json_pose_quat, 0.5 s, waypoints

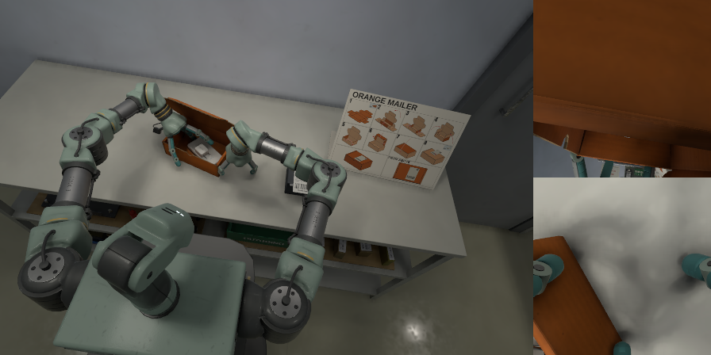R 579 -39 834, 25 10 -96, -94 -22 -26, 110, tips 0 -63 147, 55 32 147, -55 32 147. L 609 127 852, -20 -61 -77, 87 26 -43, 142, tips 0 82 146, 71 -41 146, -72 -41 146. Base. Camera -68 -142 1754, 55 -1 -84, 12 -99 9
{"right": {"position": [0.579, -0.039, 0.834], "rotation": [0.117, -0.779, 0.612, -0.067], "gripper": 0.110, "thumb": [0.000, -0.063, 0.147], "index": [0.055, 0.032, 0.147], "middle": [-0.055, 0.032, 0.147]}, "left": {"position": [0.609, 0.127, 0.852], "rotation": [0.088, 0.514, 0.788, -0.328], "gripper": 0.142, "thumb": [0.000, 0.082, 0.146], "index": [0.071, -0.041, 0.146], "middle": [-0.072, -0.041, 0.146]}, "base": [0.000, 0.000, 0.000]}

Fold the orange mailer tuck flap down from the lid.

{"right": {"position": [0.578, -0.038, 0.834], "rotation": [0.116, -0.782, 0.609, -0.066], "gripper": 0.114, "thumb": [0.000, -0.067, 0.146], "index": [0.054, 0.031, 0.146], "middle": [-0.058, 0.030, 0.146]}, "left": {"position": [0.609, 0.121, 0.851], "rotation": [0.083, 0.525, 0.776, -0.341], "gripper": 0.134, "thumb": [0.000, 0.074, 0.149], "middle": [-0.071, -0.041, 0.146]}}
